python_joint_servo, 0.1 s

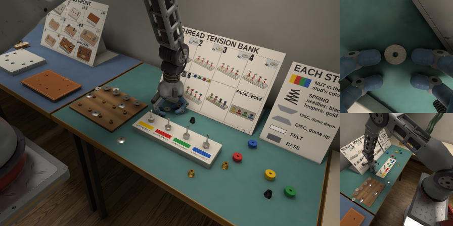R joints 5 61 94 1 26 33, 750 -54 1, -1 1 -100, 77 -64 -1, 35, tips 18 -25 131, 18 26 131, -18 26 131, -18 -26 131. Torso joints 573. Base. Camera 120 -429 575, 68 40 -62, 55 -84 6
arm.servo_j([0.095, 1.061, 1.644, 0.013, 0.451, 0.581])
arm.gripper.move(0.035)
arm.move_thumb(0.018, -0.025, 0.131)
arm.move_index(0.018, 0.026, 0.131)
arm.move_middle(-0.018, 0.026, 0.131)
arm.move_ring(-0.018, -0.026, 0.131)
torso.move(0.573)
base.move(0.000, 0.000, 0.000)

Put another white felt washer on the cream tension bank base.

arm.servo_j([0.096, 1.064, 1.644, 0.013, 0.446, 0.580])
arm.move_thumb(0.018, -0.025, 0.132)
arm.move_index(0.018, 0.025, 0.131)
arm.move_middle(-0.018, 0.025, 0.131)
arm.move_ring(-0.018, -0.025, 0.131)
